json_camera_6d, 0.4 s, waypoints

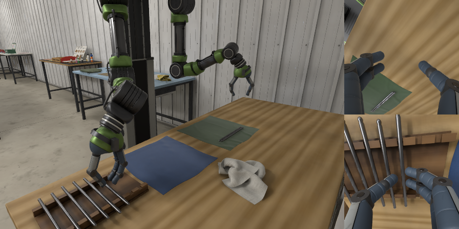R -178 179 599, -6 96 27, 69 -15 71, 13, tips 0 -15 146, 12 15 147, -12 14 146. L 378 -120 1196, 2 94 34, 99 4 -14, 60, tips 0 39 146, 12 -38 147, -12 -38 147. Base. Camera 1279, -1 -94 -34
{"right": {"position": [-0.178, 0.179, 0.599], "rotation": [-0.723, -0.226, 0.653, 0.688, -0.152, 0.710], "gripper": 0.013, "thumb": [0.000, -0.015, 0.146], "index": [0.012, 0.015, 0.147], "middle": [-0.012, 0.014, 0.146]}, "left": {"position": [0.378, -0.120, 1.196], "rotation": [0.147, -0.335, 0.931, 0.989, 0.035, -0.143], "gripper": 0.060, "thumb": [0.000, 0.039, 0.146], "index": [0.012, -0.038, 0.147], "middle": [-0.012, -0.038, 0.147]}, "base": [0.000, 0.000, 0.000]}

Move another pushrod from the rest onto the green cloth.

{"right": {"position": [-0.178, 0.197, 0.607], "rotation": [-0.723, -0.226, 0.653, 0.688, -0.152, 0.710], "gripper": 0.012, "thumb": [0.000, -0.015, 0.146], "index": [0.012, 0.014, 0.147], "middle": [-0.012, 0.015, 0.146]}, "left": {"position": [0.378, -0.120, 1.196], "rotation": [0.147, -0.335, 0.931, 0.989, 0.035, -0.143], "gripper": 0.060, "thumb": [0.000, 0.039, 0.146], "index": [0.012, -0.038, 0.147], "middle": [-0.012, -0.038, 0.147]}, "base": [0.000, 0.000, 0.000]}
